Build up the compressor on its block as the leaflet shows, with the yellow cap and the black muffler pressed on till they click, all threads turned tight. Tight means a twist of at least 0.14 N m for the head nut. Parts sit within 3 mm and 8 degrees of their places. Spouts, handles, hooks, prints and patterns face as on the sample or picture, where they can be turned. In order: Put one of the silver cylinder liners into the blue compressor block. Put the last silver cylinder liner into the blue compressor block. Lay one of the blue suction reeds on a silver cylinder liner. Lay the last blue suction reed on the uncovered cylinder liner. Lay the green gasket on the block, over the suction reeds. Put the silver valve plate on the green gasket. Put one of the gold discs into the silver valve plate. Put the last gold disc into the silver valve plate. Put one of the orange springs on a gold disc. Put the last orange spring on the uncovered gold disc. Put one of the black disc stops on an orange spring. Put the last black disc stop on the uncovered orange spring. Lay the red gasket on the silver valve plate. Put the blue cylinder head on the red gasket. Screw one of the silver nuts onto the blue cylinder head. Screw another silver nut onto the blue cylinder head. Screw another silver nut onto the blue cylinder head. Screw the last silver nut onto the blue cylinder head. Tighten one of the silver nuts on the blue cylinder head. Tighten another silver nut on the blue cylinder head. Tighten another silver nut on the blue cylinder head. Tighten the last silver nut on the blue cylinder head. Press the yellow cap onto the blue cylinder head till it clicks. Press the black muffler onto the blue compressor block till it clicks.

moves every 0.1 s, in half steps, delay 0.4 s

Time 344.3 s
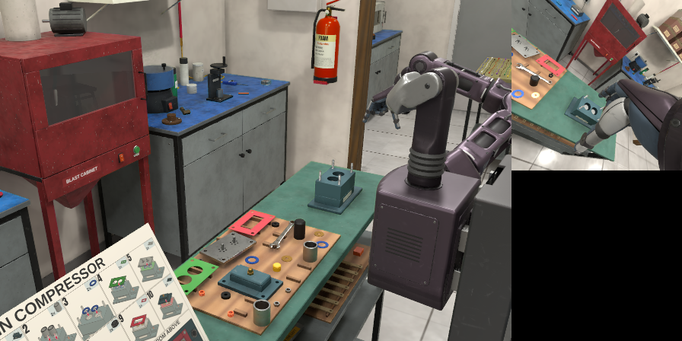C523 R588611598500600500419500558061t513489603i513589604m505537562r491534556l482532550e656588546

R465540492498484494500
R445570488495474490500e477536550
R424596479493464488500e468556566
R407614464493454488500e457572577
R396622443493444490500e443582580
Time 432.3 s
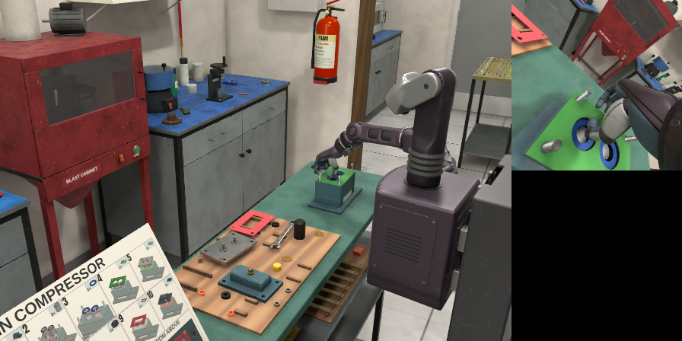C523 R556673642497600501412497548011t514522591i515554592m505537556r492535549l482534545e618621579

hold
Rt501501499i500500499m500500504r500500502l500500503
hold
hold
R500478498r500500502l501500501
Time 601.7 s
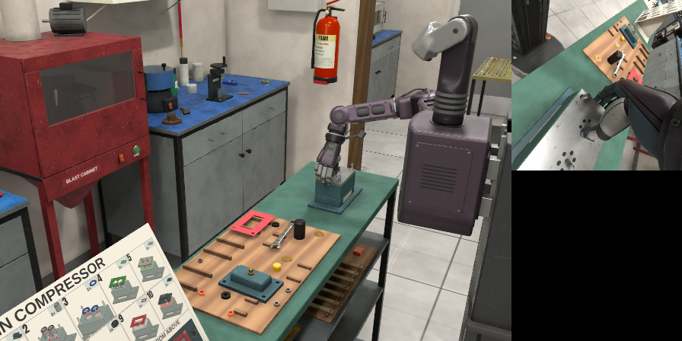C523 R561669632507596527451527417051t513507605i518571606m504571605r489571602l477567592e627604619

hold
Rt500502500
hold
R500498498
R500486500
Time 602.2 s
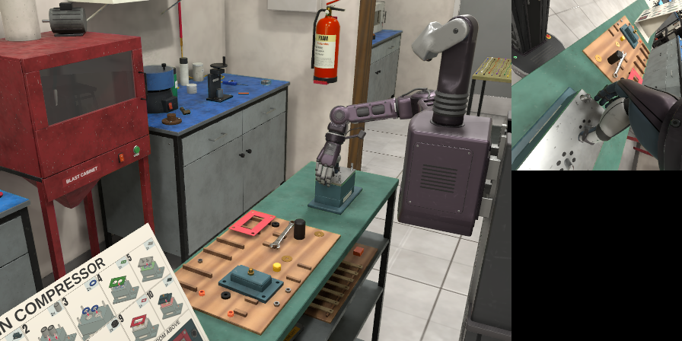C523 R561668632508596527451527417059t513503605i518575606m503574605r489575602l477575592e627604618

R500470500
R500456498
R500450498
R500456498
R500466498
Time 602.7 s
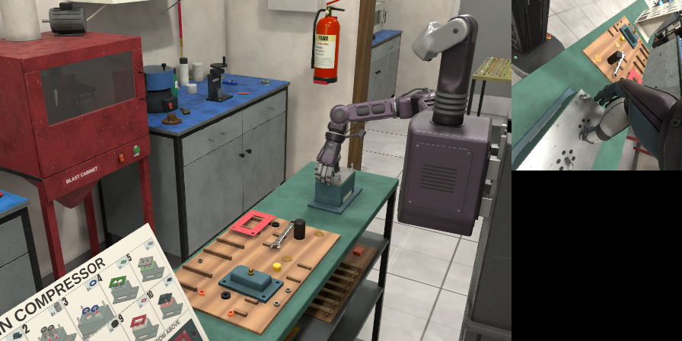C523 R561666632508596527451527417057t513504605i518574606m503574605r489575602l477576591e627604618

R500482498
R500492498
hold
hold
hold
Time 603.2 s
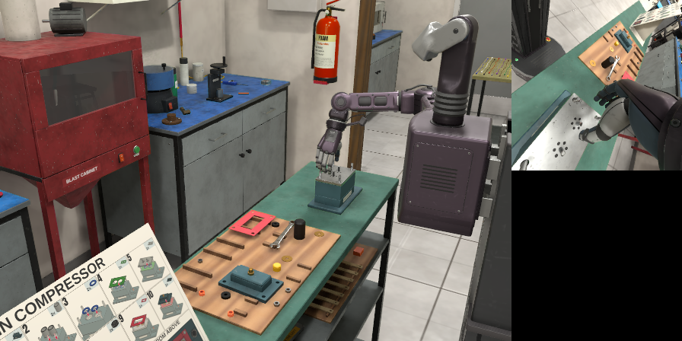C523 R561657632508596527451527417057t513505605i518574606m503574605r489575602l477576591e628602618

hold
R498500498
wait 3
B500503498
B500513492
B500528482
B500544472
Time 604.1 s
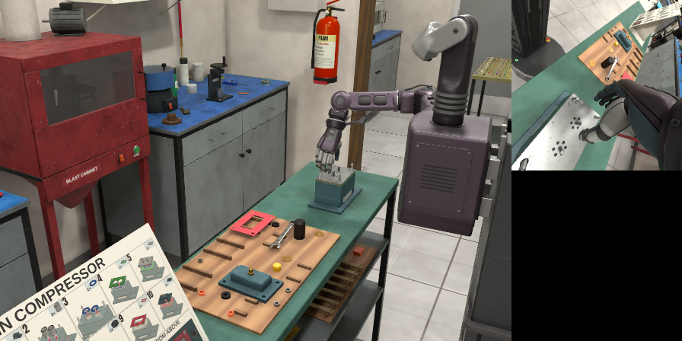C523 R561657632508596527451527417057t513505605i518574606m503574605r489575602l477576591e628602618

B500554466
B500559463
B500557464
B501551467
B501541473
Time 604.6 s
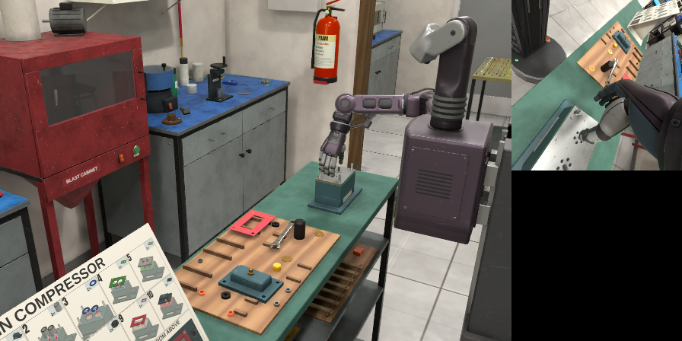C523 R564657620510596526445527421057t513505605i518574606m503574605r489575602l477576591e630602602

B500528482
hold
hold
hold
hold
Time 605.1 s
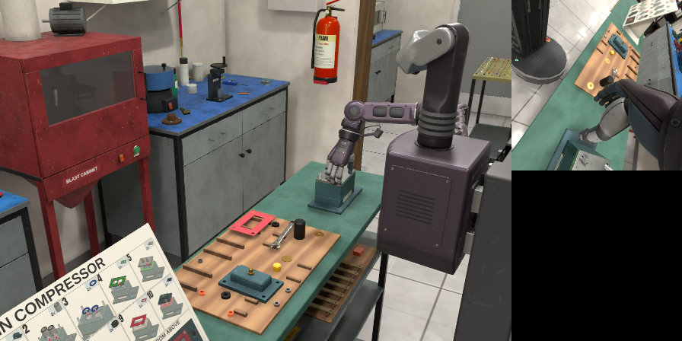C523 R566657602513596525437527428057t513505605i518574606m503574605r489575602l477576591e630602577

hold
hold
hold
hold
hold
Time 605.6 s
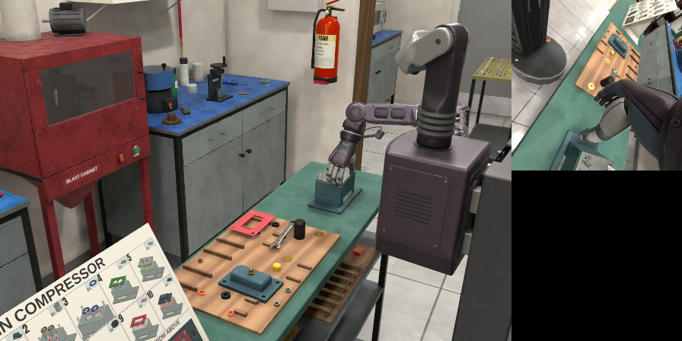C523 R567657603512596525437527428057t513505605i518574606m503574605r489575602l477576591e630602577

hold
hold
hold
Rt500498500i499502500m500495499r500499500
Rt500494500i498507500m500481492r500485496l501493502
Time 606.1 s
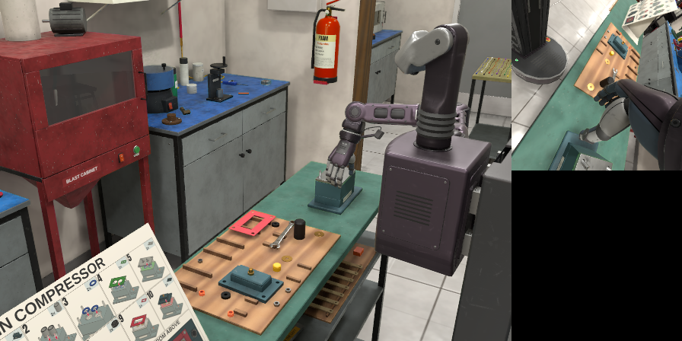C523 R566657603512596525437527428057t513505605i518574606m503574605r489575602l477576591e630602577

Rt500489499i496512499m501466474r501466482l504473499
Rt500487498i496512498m501471465r502462462l506457482
Ri497508498m502482467r502476460l504464462
Rr501492472l501484462
Rl500499478
Rt500499500m500500497r500500496l500502493
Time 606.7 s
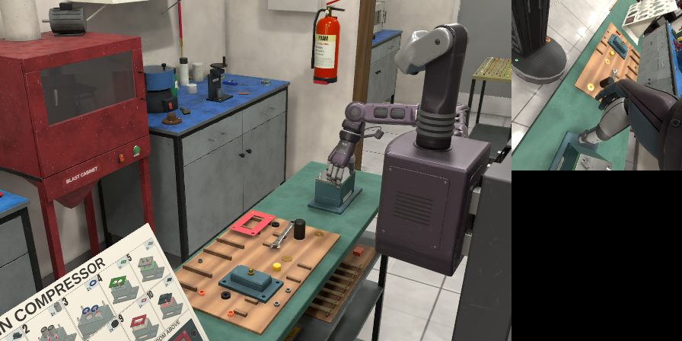C523 R566657603512596525437527428055t513497604i515584605m504547589r490549592l479558593e630602577

Rl501501497
R498494496t500506501i499492500
R493482490498500502500t500513497i499484491
R483482481494502502500t500516491i500484489l500500499
R466512464488504505500t500514487i501488488
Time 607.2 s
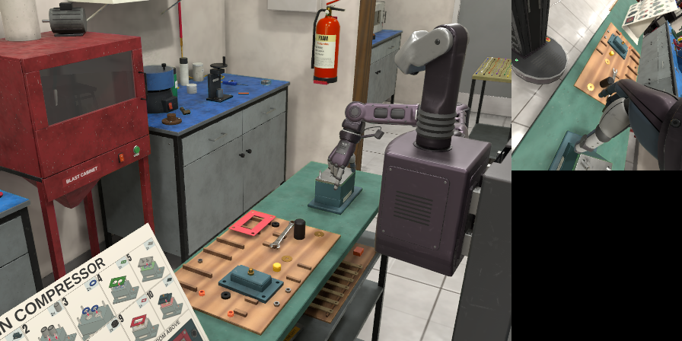C523 R566657603512596525437527428061t513489603i513589604m505537563r491534556l482532552e630602577

R450544449483506509500t500511489
R444560442481506511500t500504495i500496498
R442562440481506511500t500503498i500497499
R442564438479508511500t500502500i500499500
R450566445481506509500t500506499i500496499m500500499r500500499l500500499
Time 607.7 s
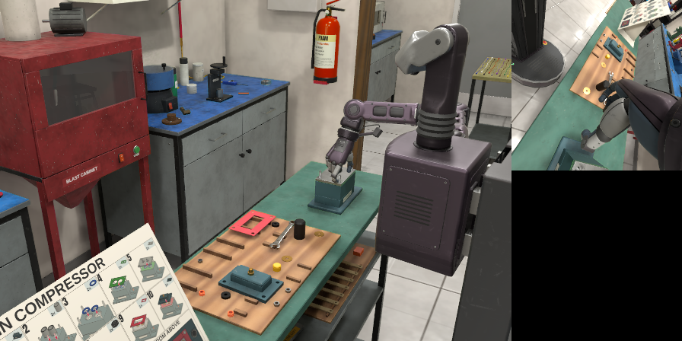C523 R563656599511597521435523427034t513506596i513570594m505537562r491534556l482533550e628602577

R467566462488504507500t500502500i500499500m500499500l501500500
R483562481494502504500t500504499i500495499m500500499r500500499l500500499
R493550492t500498500i500501500m500500501r500500501l501500500
R498534496
R500516498l500500501
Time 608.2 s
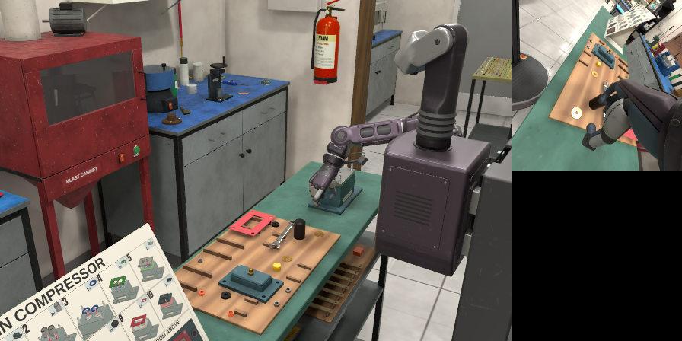C523 R548673583502600502430503429023t513515591i513565591m505537562r491534555l482533550e620610580

Rt500499500
hold
R500498498
hold
hold
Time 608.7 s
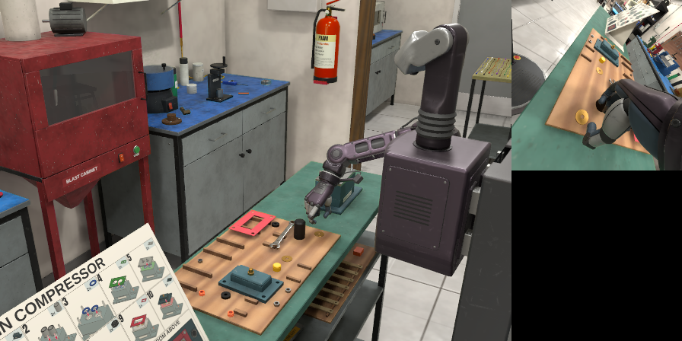C523 R547683582501600501429501430025t513513590i513565591m505537563r491534556l482533550e618614580

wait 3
R498518496
R498538494e488510501
R497546492500500502500
R498538494
R500532496
R500524498
R500514498
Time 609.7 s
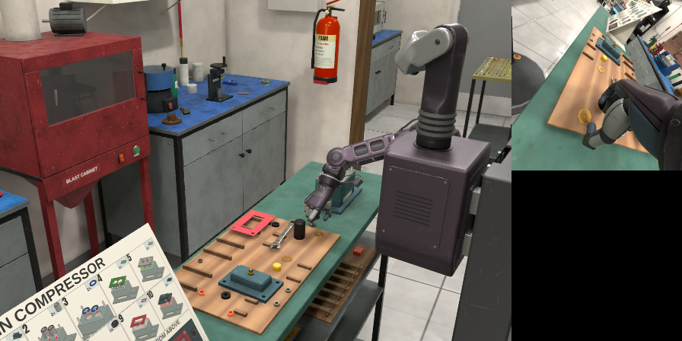C523 R546686582501600501429501430025t513513590i513565591m505537563r491534556l482533550e617615580

hold
hold
Rt501505500i500496501
hold
Ri500496501
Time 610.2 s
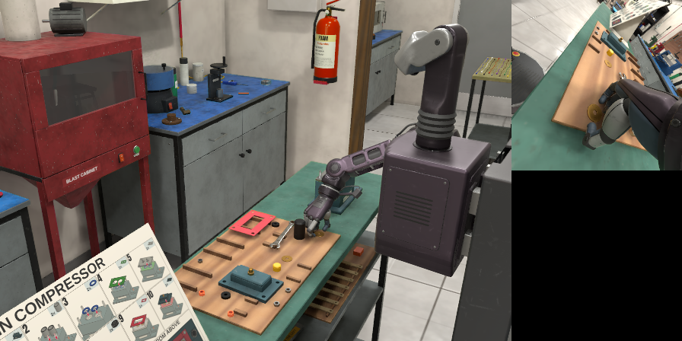C523 R546694581500600501429500429025t513513590i514565591m505537563r491534556l482533550e615618579

Ri500496501
Rt500501500i501496501
Rt500501500i501496501
Rt500503500i500495500
Rt500503500i500495500
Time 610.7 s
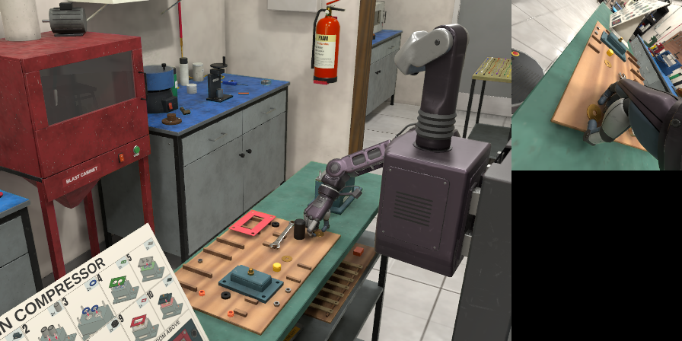C523 R546694581500600501429500429018t514518590i514561591m505537563r491534556l482533550e615618579

Rt500504500i500496501
Rt500501500i500499500m500500499r500500499l500500499
R500504498t500503498i500496498m500500497r500500497l501500498
Ri501496498
Rt501504499i501495499m500500497l501500498
Rm500500497r500500498l500500498
Rt500504499r500500498
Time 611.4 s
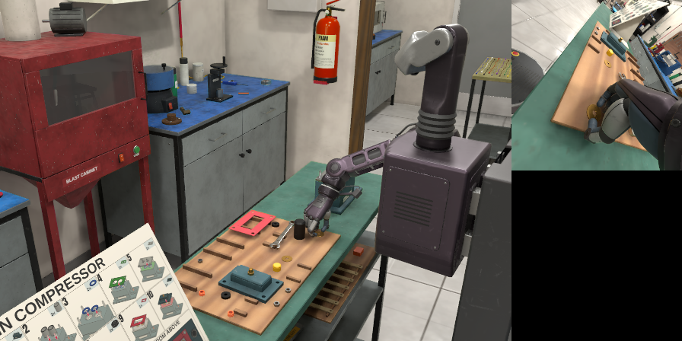C523 R546694581500600501429500429014t514520591i514557591m505537562r491534556l482533550e615618579

Rm500500497r500500498l500500498
hold
Rm500500497r500500498l501501498
R500492498
R500470498
R500448502500502500500r500501499l500501499
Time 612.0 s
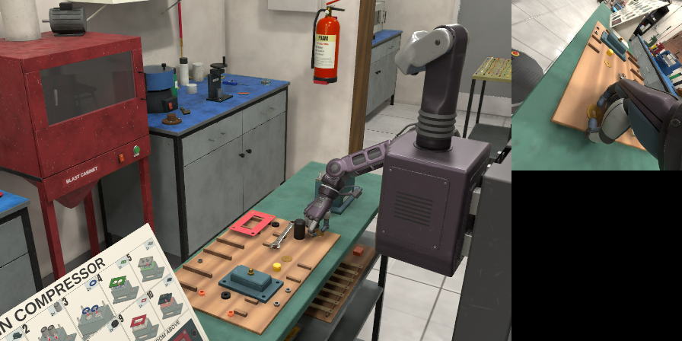C523 R546694581500600501429500430014t514520591i515557591m505537556r492534551l482533546e615618579

R502434506500504500500
R507434516500510500500
R510444531500518500500
R515456547500526500500m500501500r500501499
R520464559500532498500
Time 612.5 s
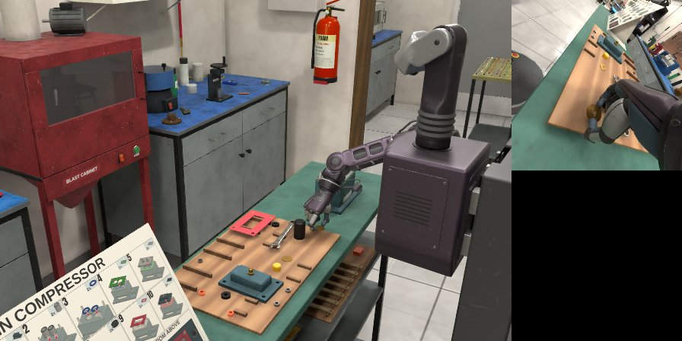C523 R546685582500600501428500430014t514520591i515557592m505537554r492534549l482535544e617614580

R521466567500536500500
R521468569500538500500
R523470571500540500500
R523468571500540500500
R523468571500540500500
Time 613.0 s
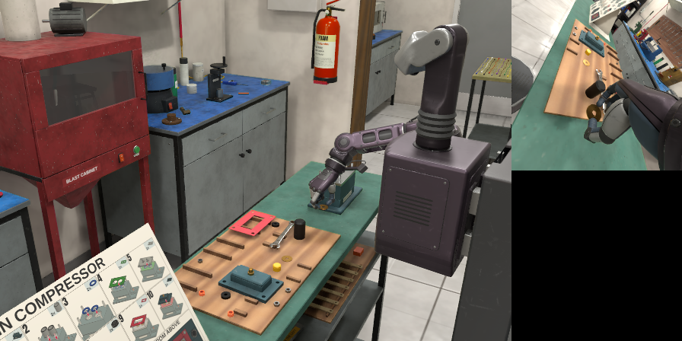C523 R550674594500600500414501448014t514520591i515557592m505538554r492535549l482535544e624609579

R521468569500538500500
R521470569502538500500
R521470571502538500500
R523476571502538500500e494490504
R521484569500538500500
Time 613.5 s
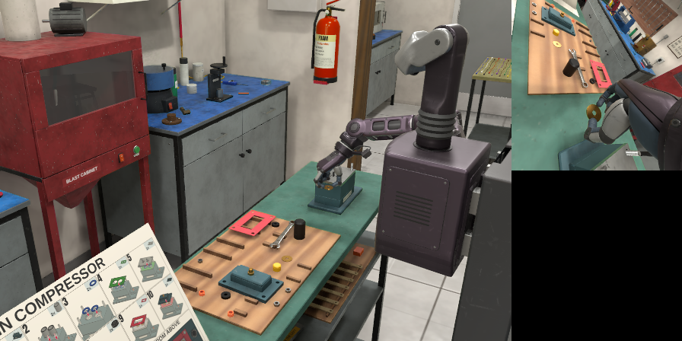C523 R556666612500600500402500480014t514520591i515557592m505538554r492535549l482535544e627607578

R520492565500536500500
R518500559500532498500
R515504545502526498500
R508510528502518500500
R505512512
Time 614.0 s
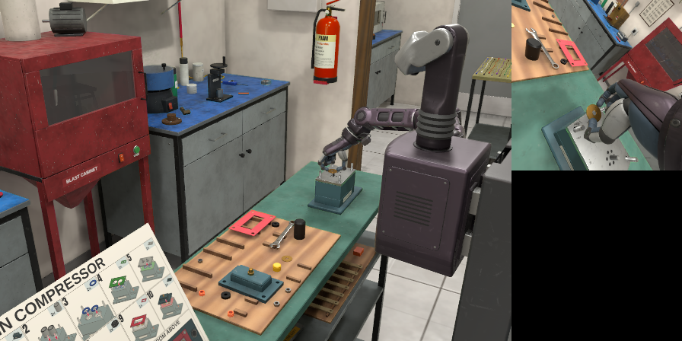C523 R562662630500600499401500513014t514520591i515557592m505538554r492535549l482535544e625605579

hold
hold
R498498498
hold
hold
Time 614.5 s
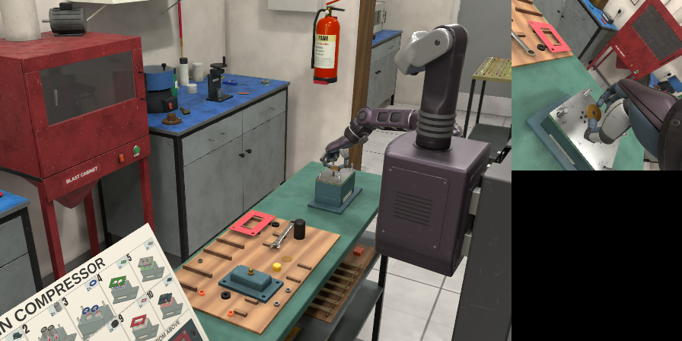C523 R564664638500600500403500526014t514520591i515557592m505538554r492535549l482535544e622607579

hold
R500498496500502500500
hold
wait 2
R500500498
R500504498
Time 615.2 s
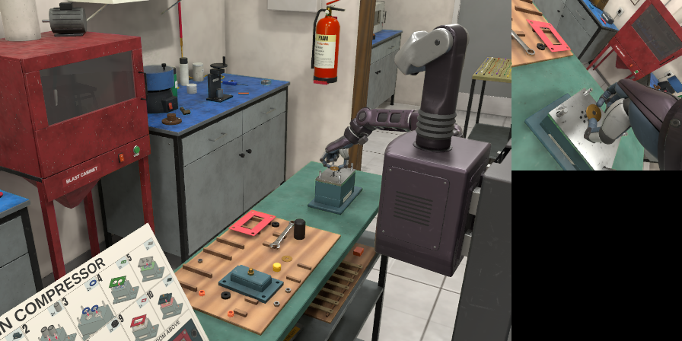C523 R564664638500600500404500527014t514520591i515557592m505538554r492535549l482535544e622607579

R498508496500498498500
R498510496
R498510496
R498510498
R500510496
R500512496
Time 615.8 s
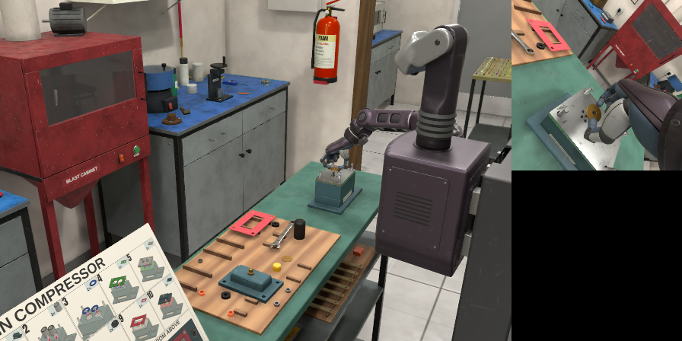C523 R564665638501600500403501526014t514520591i515557592m505538554r492535549l482535544e622607580

R500512496
R500510498
R500510498
R500510498t500503499i500496498
Rt500501500i500499500
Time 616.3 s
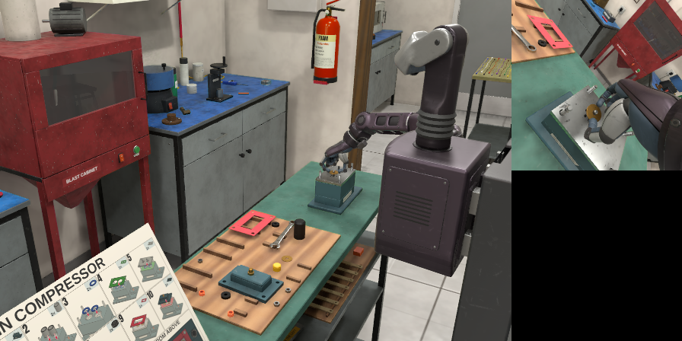C523 R564668638501600500403501526014t514520591i515557592m505538554r492535549l482535544e621608580

Rt500499500i500501500
Rt500496500i500504500
Rt499494500i499506500
Rt500496500i500505500
hold
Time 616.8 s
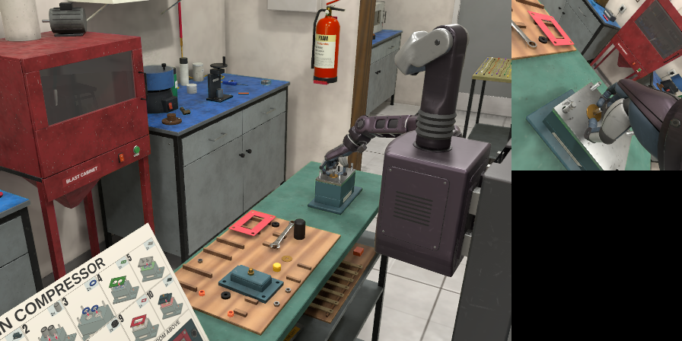C523 R564671638501600500403501526014t514520591i514557592m505538554r492535549l482535544e620609580

Ri500501500
hold
hold
R500476494
R495454488t499498500i499503500m500499502r500500502l500500501
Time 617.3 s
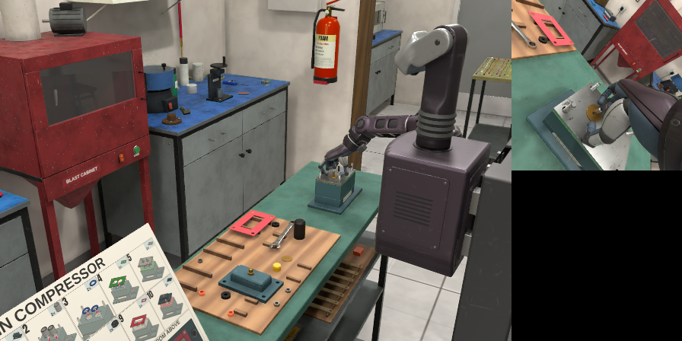C523 R564670638501600500403501526022t514515591i514563592m505538554r492535549l482535544e620609580

R483450463m500499504r500500503
R470464436m500499506l501498503
R460484412m500500505r500500503
R455502403m500500504l500499502
R453516399l500500501
R451524397i500499500r500500502l500500501
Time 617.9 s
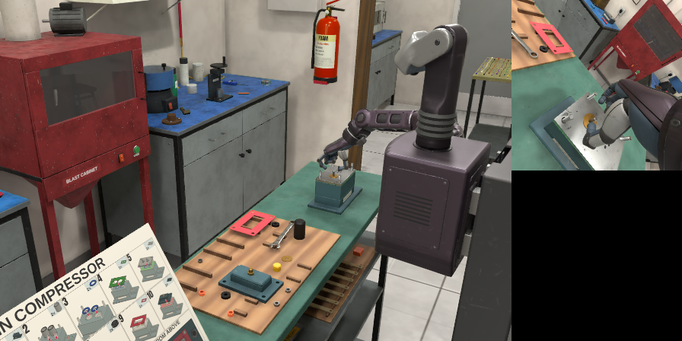C523 R561663631501600500403501526025t513513591i513565592m505537558r492535551l482534545e626605578

R451526397m500500501l500500501
R451528399l500500501
R451528399r500499501l500500502e482506507
R453528399e473506510
R453526399e467514510
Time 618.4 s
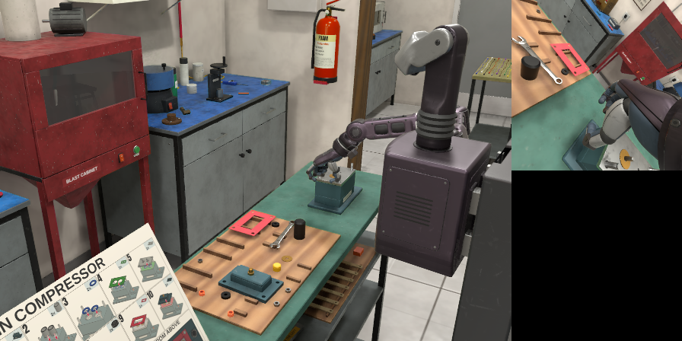C523 R549666607501600500403501526025t513513591i513565592m505536562r492535554l482533548e630605577

R453528399
R453528401
R451528399
R451526401
R453526401
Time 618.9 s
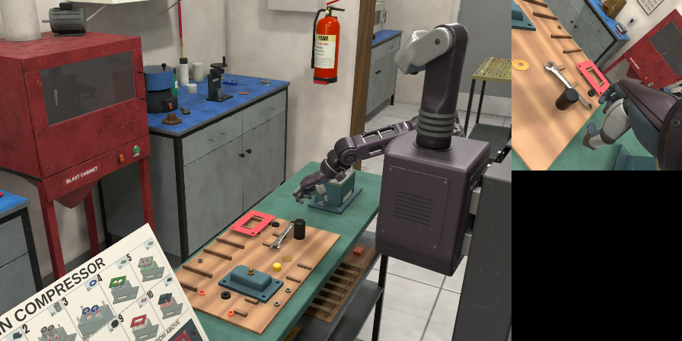C523 R537673582501600500403501526025t513513591i513565592m505536562r492534555l482533550e623608579

R456526407
R460524412e429542495
R467518432
R479512453
R490506477
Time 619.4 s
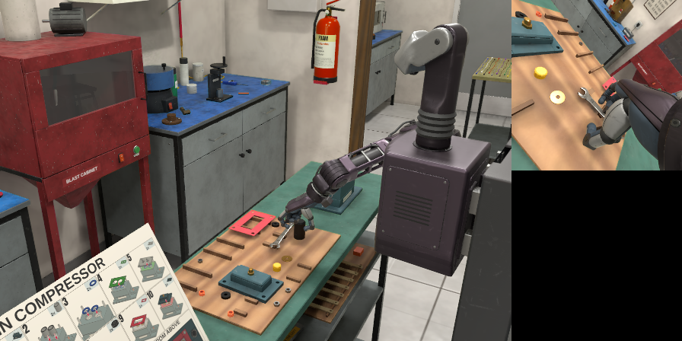C523 R525680558501600500403501526025t513513591i513565592m505536562r492534555l482533550e607619580

R497502490
hold
hold
hold
hold
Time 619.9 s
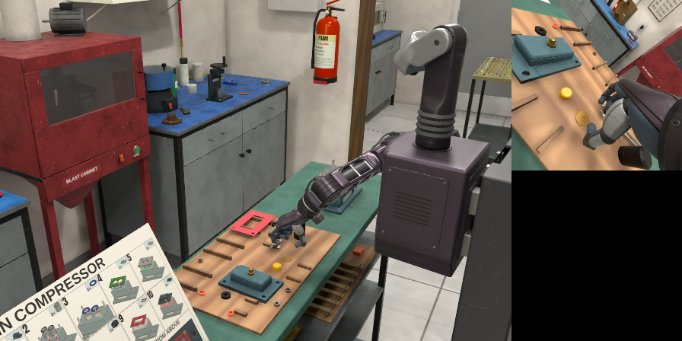C523 R521683548501600500403501526025t513513591i513565592m505536562r492534555l482533550e598625579

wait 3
R500518500
R502536500
R502544500502500500500
R500536498
R500530498
R500526498
hold
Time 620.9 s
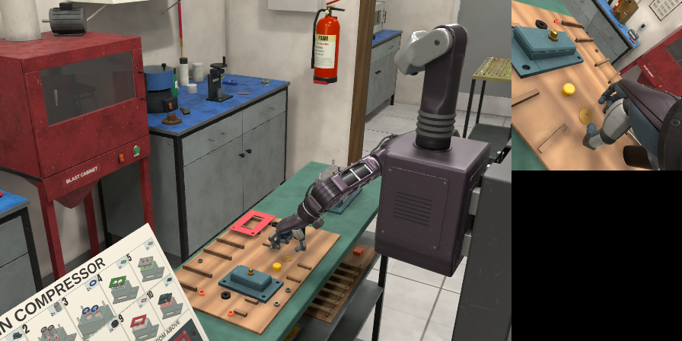C523 R521689548501600500403501526025t513513591i513565592m505536562r492534555l482533550e598627578

R500506498
Rt501501499i500501500
Rt501505499i500495500
hold
Rt501503500
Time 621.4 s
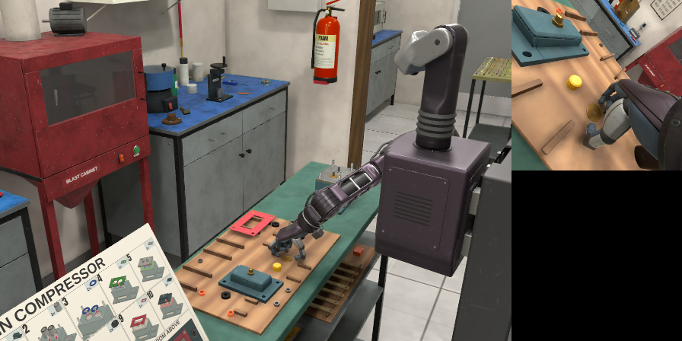C523 R521694548501600501403500526025t513513591i513564591m505536562r492534555l482533550e598630577

Rt500502501i500496501
R502502498i500496501
Rt500502500i500496501
Rt501503500i501496501
Rt501504500i501495501
Rt500500499i500499500
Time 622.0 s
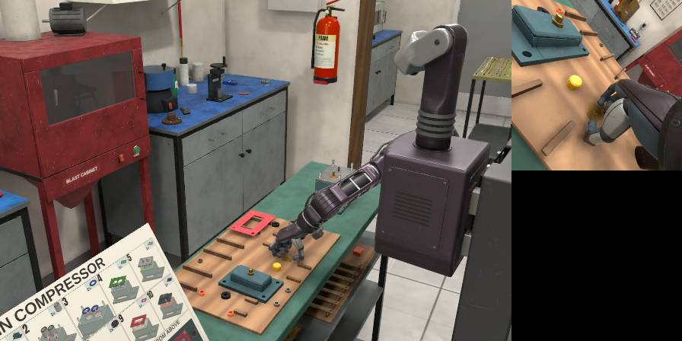C523 R521694548501600501403500526017t514518591i514559591m505536562r492534555l482533550e598630577

Rt500502499i500497499m500500499r500500499l500500499
Rt500504498i500496498m500500497r500500497l500500498
Rt500505499
Rm500500497l501500498
Ri501495499m500500497r500500498l501500498
Rr500500498
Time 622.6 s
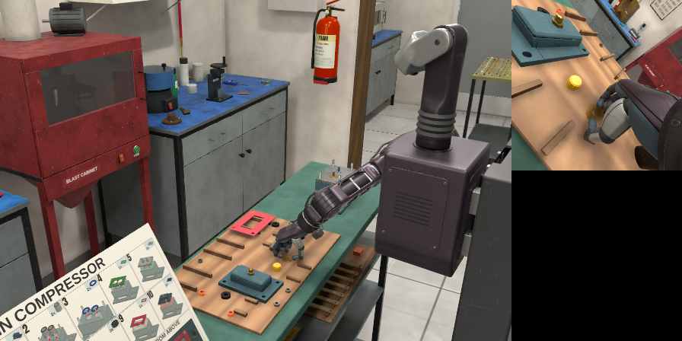C523 R521694548501600501403500526015t514519591i514556591m505537562r492534555l482533550e598630577

hold
Rm500500497r500500498l500500498
R500500500
R502480502500502500500
R505458508
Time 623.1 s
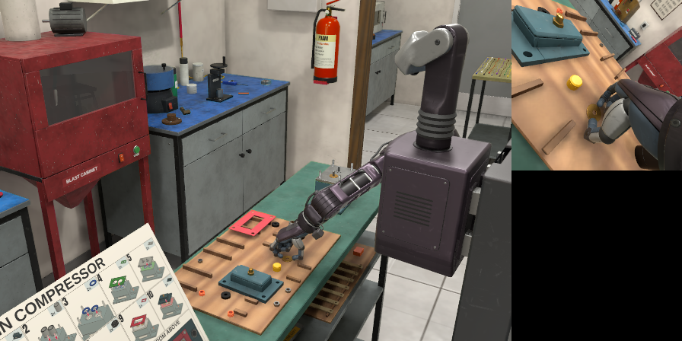C523 R521694548501600500403501526014t514520591i514557591m505537557r492534551l483533546e598630577

R516446529500506500500m500501499r499501499l500501499e527456516
R528448552500508500500
R539450576500512500500
R544448587500514500500
R547452595500514500500
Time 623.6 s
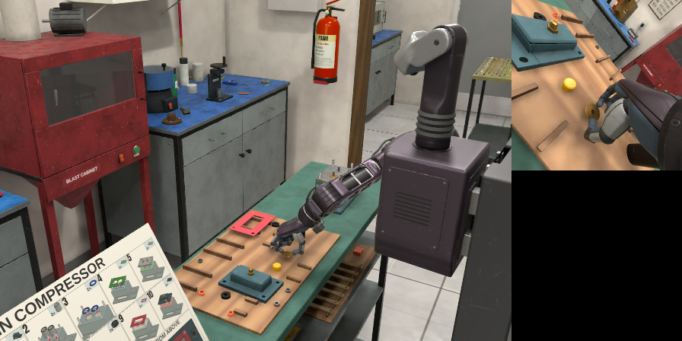C523 R522687551501600500404501528014t514520591i515556592m505537554r492534549l482533545e601626579

R547458597500514500500
R549464599500516500500
R551470599500516500500
R549472599502516500500
R551472601502516500500
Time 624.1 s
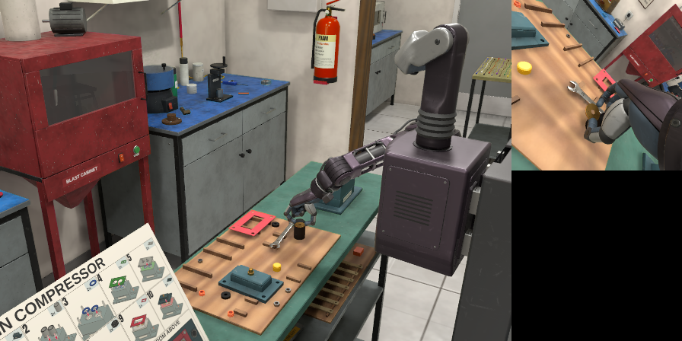C523 R533675573500600500408500538014t514520591i515556592m505538554r491535549l482534544e618613580

R549472601500516500500
R549472599500516500500
R551472599502516498500
R551472599502516498500
R551474601500516500500
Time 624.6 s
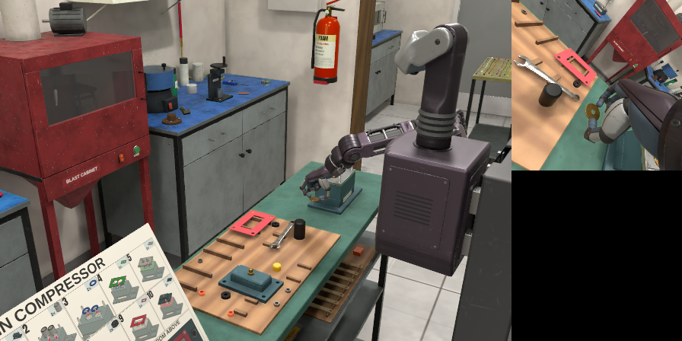C523 R545669596500600500413500550014t514520591i515556592m505538554r491535549l482534544e628607577

R549478601500516500500
R549486601502516500500
R549494601502516500500
R546498593502514500500
R542502581502512500500e469504514
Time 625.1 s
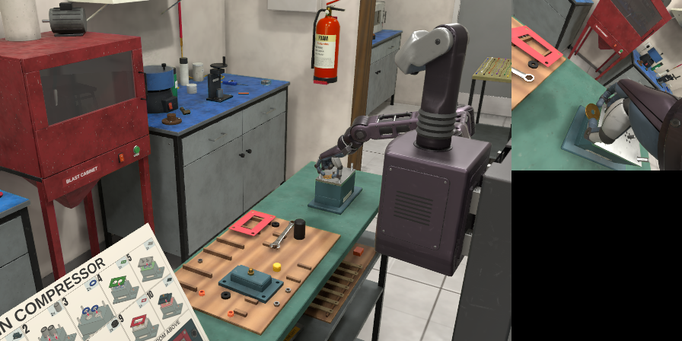C523 R559662624500600499422501562014t514520591i515556592m505538554r491535549l482534544e633603576

R528508556502508500500
R514512533502506498500
R507510512
hold
hold
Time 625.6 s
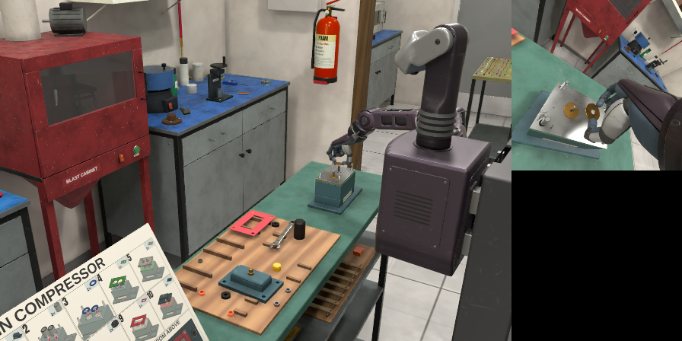C523 R570662646500600500429500570014t514520591i515556592m505538554r491535549l482534544e627605578

hold
hold
hold
hold
hold
hold
